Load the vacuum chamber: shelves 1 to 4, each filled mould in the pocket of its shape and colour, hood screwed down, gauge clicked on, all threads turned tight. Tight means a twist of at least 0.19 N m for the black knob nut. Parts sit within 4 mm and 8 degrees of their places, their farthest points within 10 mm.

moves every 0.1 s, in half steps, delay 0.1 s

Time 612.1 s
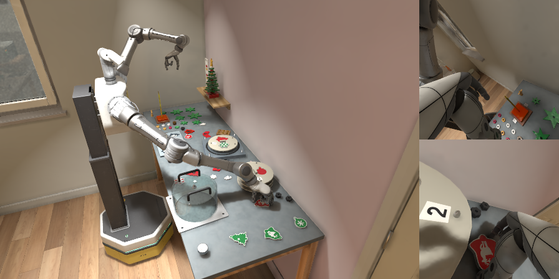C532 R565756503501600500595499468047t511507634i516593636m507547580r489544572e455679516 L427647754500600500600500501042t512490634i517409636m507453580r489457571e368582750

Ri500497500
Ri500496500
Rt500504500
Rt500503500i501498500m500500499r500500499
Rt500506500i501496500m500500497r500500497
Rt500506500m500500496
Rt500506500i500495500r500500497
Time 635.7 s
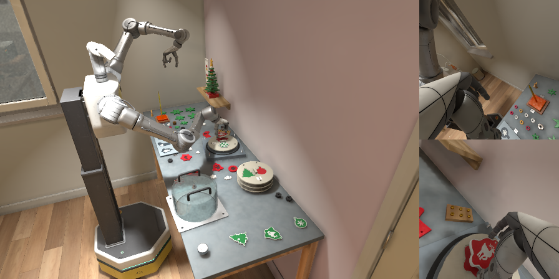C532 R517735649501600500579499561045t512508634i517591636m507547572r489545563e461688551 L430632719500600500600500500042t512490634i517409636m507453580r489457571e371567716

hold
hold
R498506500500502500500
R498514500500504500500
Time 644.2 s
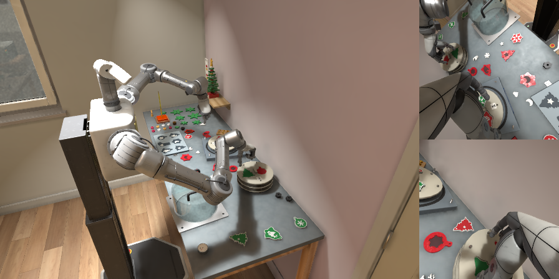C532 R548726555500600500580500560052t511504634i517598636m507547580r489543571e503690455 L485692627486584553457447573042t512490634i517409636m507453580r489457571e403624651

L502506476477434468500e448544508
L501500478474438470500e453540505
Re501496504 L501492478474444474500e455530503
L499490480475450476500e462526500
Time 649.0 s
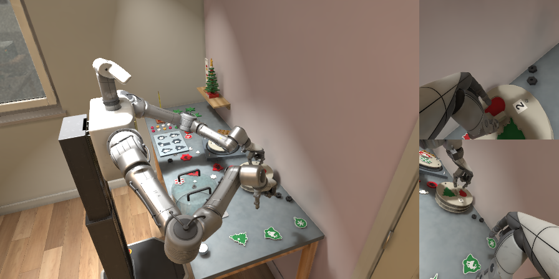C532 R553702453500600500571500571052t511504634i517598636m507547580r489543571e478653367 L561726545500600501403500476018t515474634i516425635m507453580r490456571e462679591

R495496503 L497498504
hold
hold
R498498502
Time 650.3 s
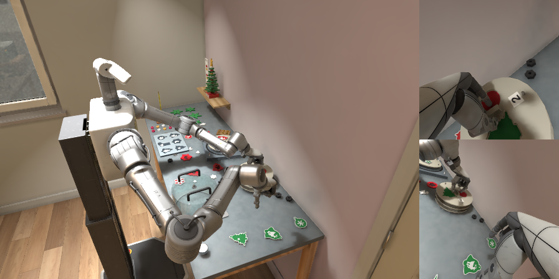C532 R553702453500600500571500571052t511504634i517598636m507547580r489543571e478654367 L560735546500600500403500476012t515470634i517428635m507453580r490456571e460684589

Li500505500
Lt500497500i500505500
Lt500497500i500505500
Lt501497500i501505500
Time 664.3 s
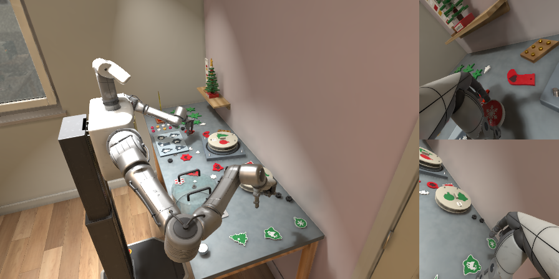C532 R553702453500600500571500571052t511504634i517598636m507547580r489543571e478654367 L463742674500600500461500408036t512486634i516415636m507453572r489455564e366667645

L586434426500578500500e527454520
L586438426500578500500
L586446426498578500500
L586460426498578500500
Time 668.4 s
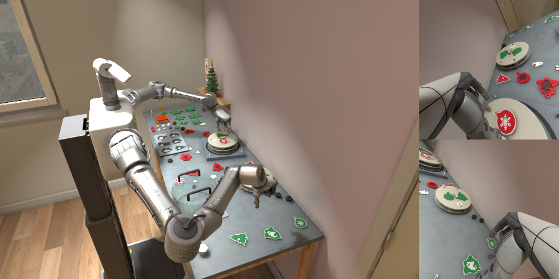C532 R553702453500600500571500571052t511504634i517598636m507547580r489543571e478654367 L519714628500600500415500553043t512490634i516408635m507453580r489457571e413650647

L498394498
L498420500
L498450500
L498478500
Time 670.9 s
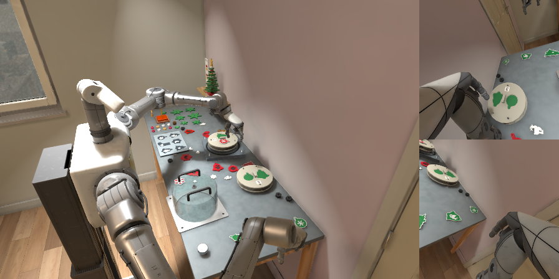C532 R563702391500600500572500570052t511504634i517598636m507547580r489543571e488654305 L532694565500600500415500553043t512490634i516408635m507453580r489457571e424639587

hold
hold
hold
hold
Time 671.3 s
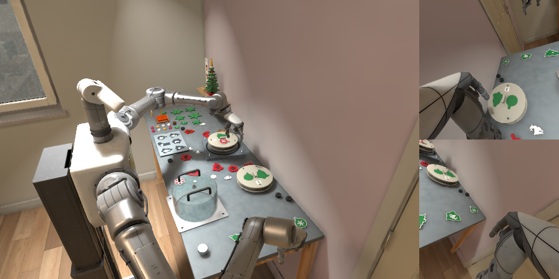C532 R563702390500600500572500570052t511504634i517598636m507547580r489543571e488654305 L532693565500600500416500554043t512490634i516408635m507453580r489457571e424639587

hold
R498500502 L498500500
R498508500e504514503 L498508500e506514499
R498524498e504528503 L496522497e504528499
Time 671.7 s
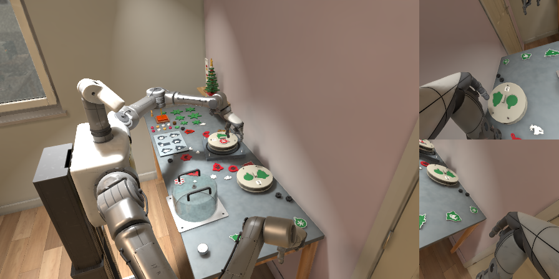C532 R563703391500600500572500570052t511504634i517598636m507547580r489543571e488654305 L532694565500600500416500554043t512490634i516408635m507453580r489457571e424639587

R496538497e504544503 L496538499e504544499
R498548500e503552505 L498550500e506552499
R498558502e503560505 L498560500e507558497
R498556500e503558505 L498556500e507554497
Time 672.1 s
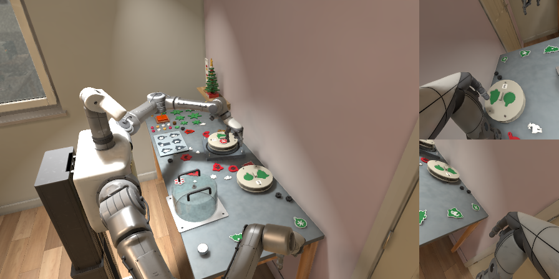C532 R563711390500600500572500570052t511504634i517598636m507547580r489543571e488661305 L531703565500600500416500554043t512490634i516408635m507453580r489457571e424646587

R496548499e504552503 L498548500e506550499
R496542499e504548503 L498542500e504548499
R498544500e504550503 L496542499e504550499
R498546498e503552505 L498546500e504552499
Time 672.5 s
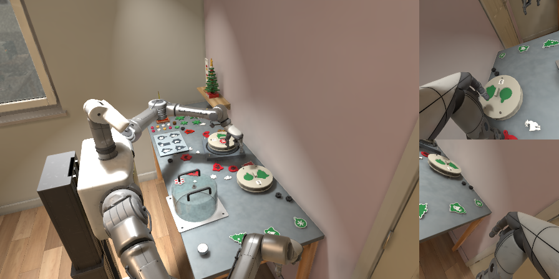C532 R563722390500600500572500570052t511504634i517598636m507547580r489543571e488671305 L532713565500600500416500554043t512490634i516408635m507453580r489457571e424656587

R498544500e503550505 L498544500e506548499
R498542500e504548503 L498544500e506546499
R498536500e506542503 L498534500e504544499
R498524500e506532503 L498522500e504536499
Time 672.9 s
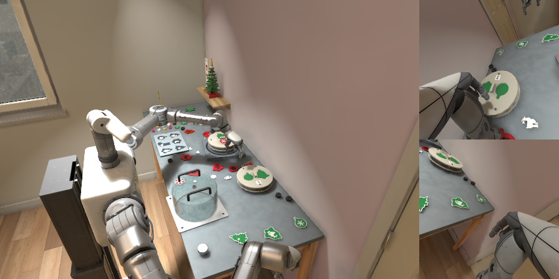C532 R563731390500600500572500570052t511504634i517598636m507547580r489543571e488681305 L532723565500600500416500554043t512490634i516408635m507453580r489457571e424666587

Re506514503 L498506500
hold
hold
hold
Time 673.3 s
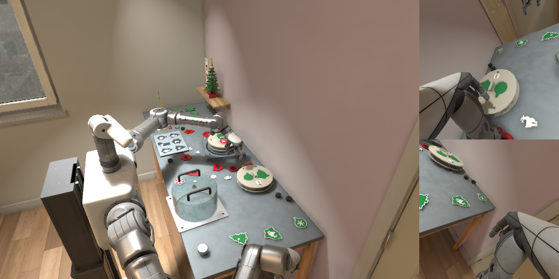C532 R563733390500600500572500570052t511504634i517598636m507547580r489543571e488684305 L531724565500600500416500554043t512490634i516408635m507453580r489457571e424670587

hold
Le506494499
Le510470500
Re502504502 Le510446500
Re503506505 Le512436498
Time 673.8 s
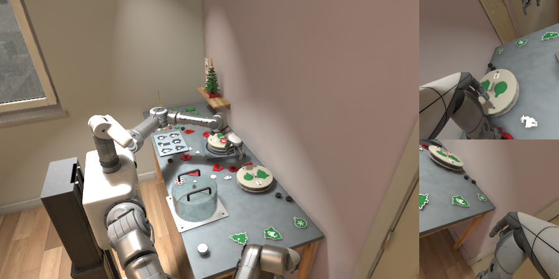C532 R563733390500600500572500570052t511504634i517598636m507547580r489543571e488684305 L532725565500600500416500554043t512490634i516408635m507453580r489457571e425664587

Le517438495
L498498500e515442492
Le516444490
Le520444487
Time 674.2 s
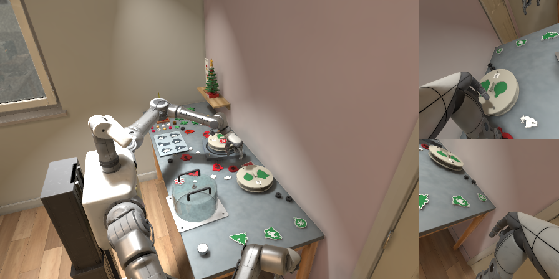C532 R563733390500600500572500570052t511504634i517598636m507547580r489543571e488685305 L532725565500600500416500554043t512490634i516408635m507453580r489457571e426655587

Le522446485
Le523450483
Le523456483
hold
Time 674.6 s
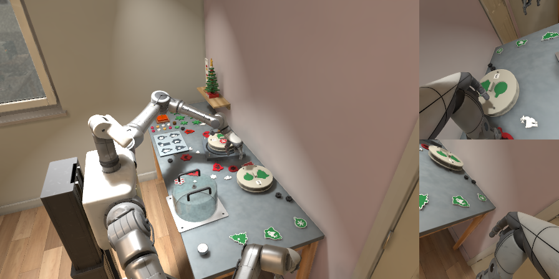C532 R563733390500600500572500570052t511504634i517598636m507547580r489543571e488685305 L532724565500600500416500553043t512490634i516408635m507453580r489457571e429643584

hold
L496500499
hold
hold
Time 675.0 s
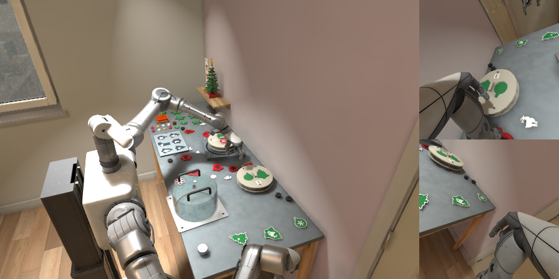C532 R563733390500600500572500570052t511504634i517598636m507547580r489543571e488685305 L532725565500600500416500553043t512490634i516408635m507453580r489457571e431640583

R498482500 L499484496
R498462500 L498472488500504500500t499503500i500496500e505486495
R498428498 L497468455500522500500t499505500i500495500
R497402495 L496476418500542500500
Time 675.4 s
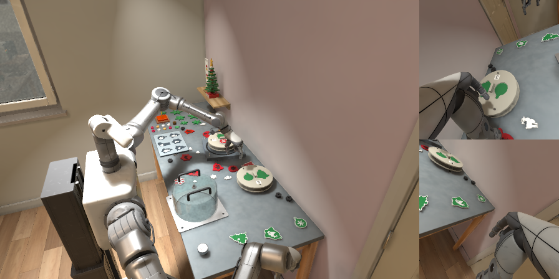C532 R563729390500600500572500570052t511504634i517598636m507547580r489543571e488681304 L531721563500600500417500555045t512491634i516406636m507453580r489457571e431638582

R499386496 L497484386500560500500
R498388498 L498490370500568500500e560520479
R500414498 L497494362500572500500e573520471
R498444498 L497492360500574500500e583520462
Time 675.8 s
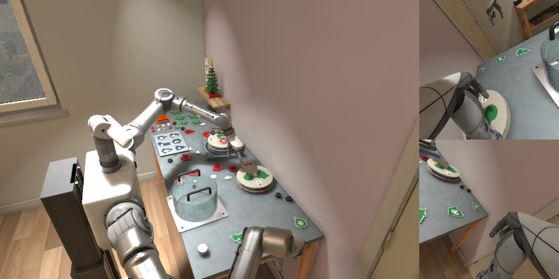C532 R563709390501600500572499570052t511504634i517598636m507547580r489543571e490671304 L531719544500600500441500581050t511495634i516404635m507453580r489457571e437640580

R498474498 L495492360498574502500e590522453
L495494360498572502500e591524445
L497500362498570500500e599528434
L497512364500570500500e599532424
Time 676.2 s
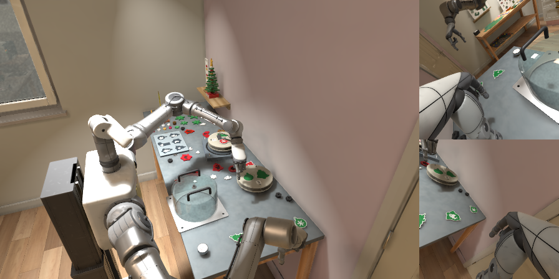C532 R563702389500600500572500570052t511504634i517598636m507547580r489543571e490667304 L531717512500600500495500600050t511495634i516404635m507453580r489457571e458645569

L496530368500568500500e600544414
L495550374500566500500e595552405
L496562380500562500500e591560397
L496566382500562500500e584560385
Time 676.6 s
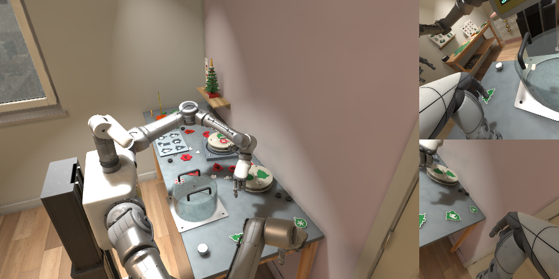C532 R563702389500600500572500570052t511504634i517598636m507547580r489543571e490667304 L531725485500600500542499591050t511495634i516404635m507453580r489457571e477654550

L496566382498562500500e573562378
L494566382500560500500e565556364
L495562390500556500500e551554364
L496552404500550498500e538550372
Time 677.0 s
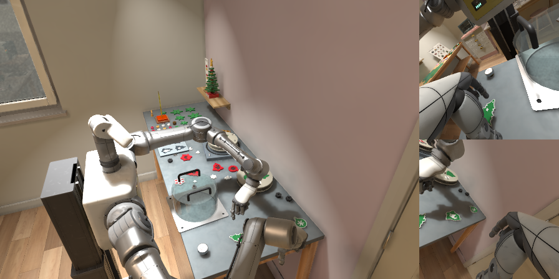C532 R563702389500600500572500570052t511504634i517598636m507547580r489543571e490667304 L530739461499600500576500564050t511495634i516404635m507453580r489457571e490665524

L496538431500536498500e521534402
L496524459500522498500
L496510483500510498500
hold
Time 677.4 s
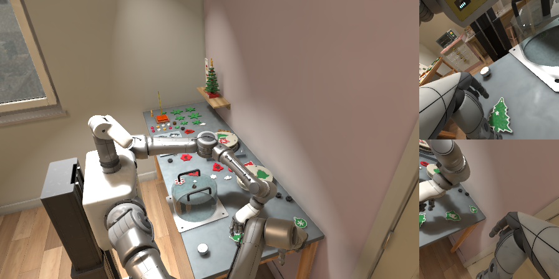C532 R564702389500600500572500570052t511504634i517598636m507547580r489543571e490666304 L530746448500600500589500546050t511495634i516404635m507453580r489457571e493669511

hold
hold
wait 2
L496498501
hold
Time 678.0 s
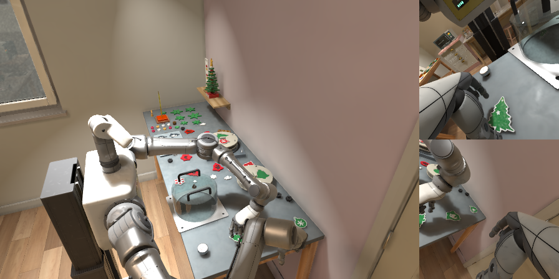C532 R563702389500600500572500570052t511504634i517598636m507547580r489543571e490667304 L530747448500600500589500545050t511495634i516404635m507453580r489457571e493670510

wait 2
L495510503498498502500
L495524505498494502500
L497534506498492502500
L497536504498492502500t500501500i500501500
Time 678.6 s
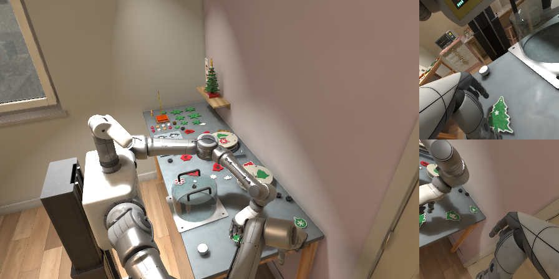C532 R563702389500600500572500570052t511504634i517598636m507547580r489543571e490667304 L530749448499600500589501546050t511495634i516404635m507453580r489457571e493672511

L496532501t500498500i500504500
L498524502
L498514502i500505500
Lt500498500i500505500
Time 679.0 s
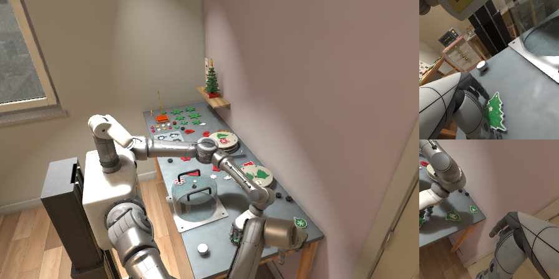C532 R563702389500600500572500570052t511504634i517598636m507547580r489543571e490667304 L530756448498600498587502549048t511494634i516407635m507453580r489457571e492677510

Lt500498500i500505500
Li500505500
Lt500498500i500505500
L496498501i500505500
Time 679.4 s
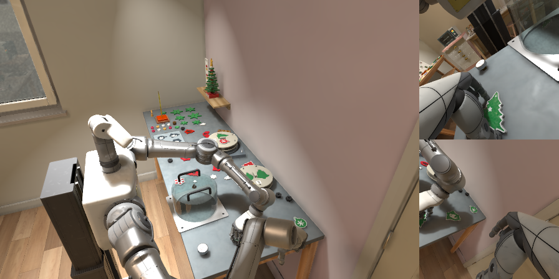C532 R563702389500600500572500570052t511504634i517598636m507547580r489543571e490667304 L530756448499600499587502549044t511493634i516412636m507453580r489457571e492677510

Lt500499500i501502500
Lt500495500i501505500m500500498r500500498
Lt500495500m500500496r500500497
Lt500494500r500500497
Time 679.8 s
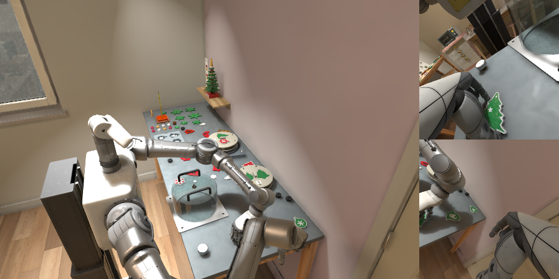C532 R563702389500600500572500570052t511504634i517598636m507547580r489543571e490667304 L530756448499600499587502549043t511493634i517415636m507453579r489456570e492677510

Lt500494500i500505499m500500497r500500497
Lt500494500m500500497r500500497
L498496502m500500497r500500497
L498484502m500500497r500499498
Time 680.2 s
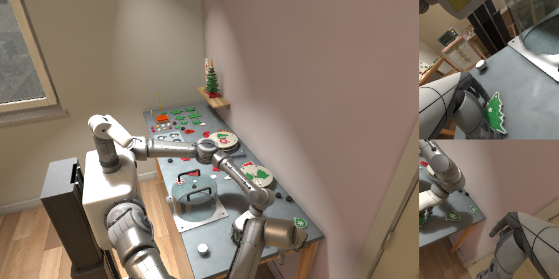C532 R563702389500600500572500570052t511504634i517598636m507547580r489543571e490667304 L530756448498600499587502549043t511493634i516415635m507453574r489456566e492677510

L497466504e504476503
L496442514502494498500r500499499e503456521
L496420528505486497500e497442544
R496496501 L494400552503474496500e486436579
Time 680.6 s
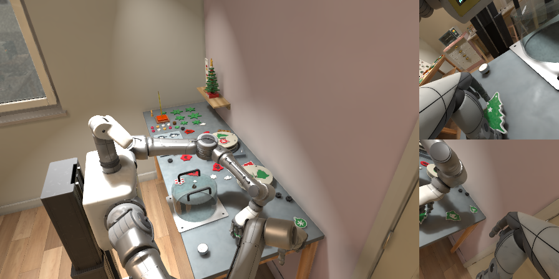C532 R564702389500600500572500570052t511504634i517598636m507547580r489543571e490666304 L530746451500600500585500553043t511493634i516415635m507453572r489455564e492669516

L493392574500464500500e475432599
L491388588498458502500e461428607
L492386590498458502500e452424600
L490388590500458502500
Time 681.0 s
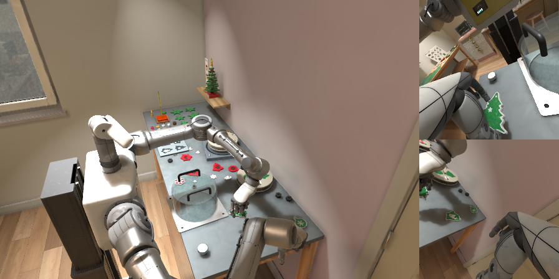C532 R563702390500600500572500570052t511504634i517598636m507547580r489543571e490667304 L529724467501600500568499574043t511493634i516415635m507453572r489455564e484653538

L492390590500456502500
L490412604500448500500e430446590
L489440622500442500500e415454594
L488472634500436502500e407472593
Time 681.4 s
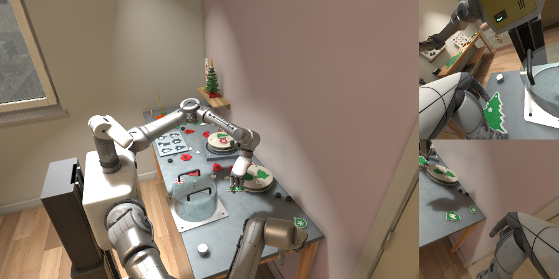C532 R563702389500600501572500570052t511504634i517598636m507547580r489543571e490667304 L527707484501600501542499591043t511493634i516415635m507453572r489455564e474643552

L489498640500434502500e404484584
L488514642500432500500e401492578
L489518640500432500500e401496568
L489520638500432500500e407494554
